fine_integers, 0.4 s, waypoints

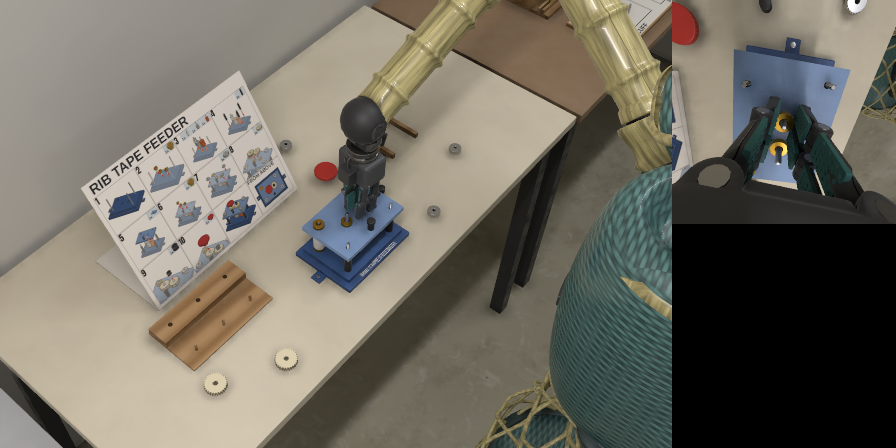R 634 -61 123, 0 0 -100, -94 35 0, 20. Base. Camera 154 985 1486, 28 -56 -78, -89 -46 0
63380,-6082,12262,-17887,25816,38,1965,0,0,0

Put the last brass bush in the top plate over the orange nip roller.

63396,-6067,11450,-17897,25841,-169,950,-11,6,6
